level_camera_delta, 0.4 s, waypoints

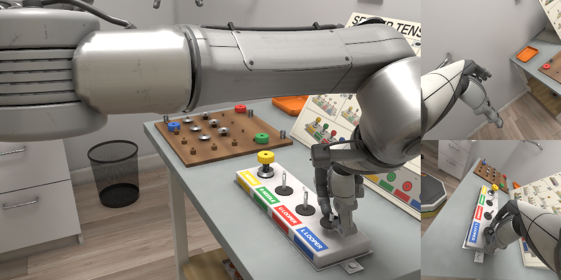R 159 355 497, -1 100 1, -12 -1 99, 10, tips 17 32 123, 18 69 124, 7 48 70, -11 45 62. L -96 134 1250, 0 100 0, -97 0 -24, 104, tips 9 10 133, 25 -112 135, 6 -113 135, -11 -113 131. Base. Camera 1222, -2 41 91, 100 4 0

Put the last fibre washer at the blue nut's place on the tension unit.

R500512501500500500490t500505499i500495498m500500500r500499501 L500500500 B500500500
